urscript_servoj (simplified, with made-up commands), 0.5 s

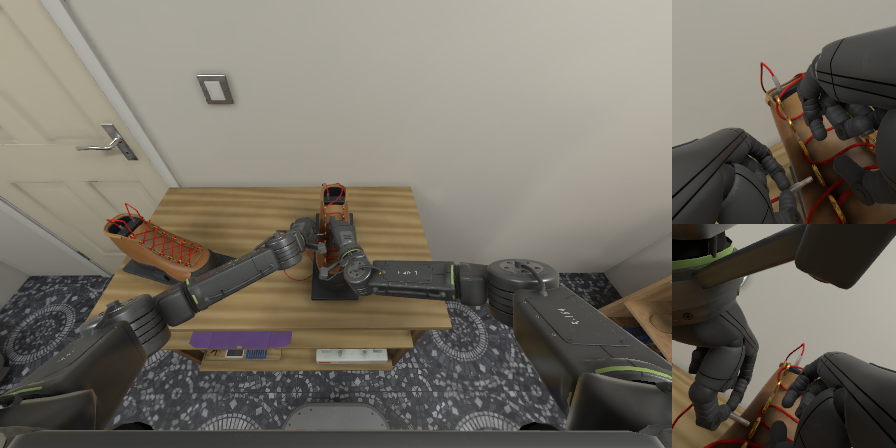R joints 54 23 -99 87 -38 -56 124, 578 17 146, 61 33 -72, 75 4 66, 7, tips 14 26 90, 15 53 92, 5 36 62, -8 34 56, -18 33 50. L joints 38 29 -66 90 -2 -47 83, 588 64 118, 29 -28 -91, -96 -7 -28, 0, tips 15 -31 90, 16 -45 92, 5 -37 54, -8 -36 48, -18 -34 44. Torso joints 854. Base. Head 0 50. Camera 131 0 719, 64 0 -77, 0 -100 0
right: servoj([0.9345, 0.4021, -1.7297, 1.5212, -0.6590, -0.9708, 2.1562])
right: rq_move(234)
right: set_thumb([0.014, 0.026, 0.090])
right: set_index([0.015, 0.053, 0.092])
right: set_middle([0.005, 0.036, 0.062])
right: set_ring([-0.008, 0.034, 0.056])
right: set_little([-0.018, 0.033, 0.050])
left: servoj([0.6605, 0.5078, -1.1482, 1.5692, -0.0273, -0.8154, 1.4424])
left: rq_move(255)
left: set_thumb([0.015, -0.031, 0.090])
left: set_index([0.016, -0.045, 0.092])
left: set_middle([0.005, -0.037, 0.054])
left: set_ring([-0.008, -0.036, 0.048])
left: set_little([-0.018, -0.034, 0.044])
set_torso([0.854])
set_base([0.000, 0.000, 0.0000])
set_head([0.0009, 0.8736])

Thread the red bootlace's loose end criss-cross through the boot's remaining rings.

right: servoj([0.9044, 0.3780, -1.7153, 1.4296, -0.7456, -0.8987, 2.2780])
right: rq_move(236)
right: set_thumb([0.015, 0.026, 0.090])
right: set_ring([-0.008, 0.033, 0.056])
right: set_little([-0.017, 0.033, 0.049])
left: servoj([0.6626, 0.4836, -1.1480, 1.5764, -0.0334, -0.8452, 1.4394])
left: set_thumb([0.015, -0.035, 0.088])
left: set_index([0.017, -0.041, 0.090])
left: set_middle([0.005, -0.037, 0.055])
set_base([0.000, 0.000, -0.0003])
set_head([-0.0008, 0.8730])
